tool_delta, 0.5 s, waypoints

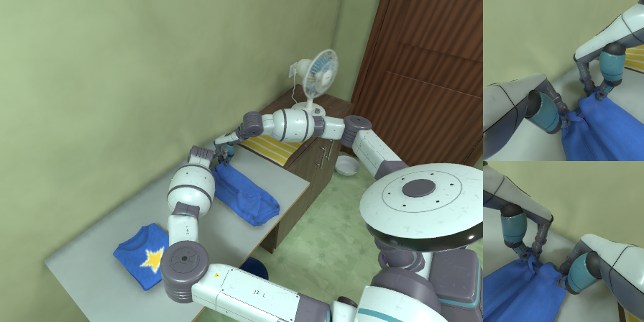R -91 924 979, -11 98 -19, -86 0 51, 2, tips 22 42 154, 29 64 155, 6 65 155. L -160 924 906, 17 98 12, 55 0 -84, 0, tips 21 -42 154, 29 -62 154, 6 -63 155. Camera 970, 0 69 73, 100 0 0

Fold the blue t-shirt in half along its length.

R507489481500500500498t501519495i500487495m501494497 L506511480500500500499t503481495i500511496m501506497
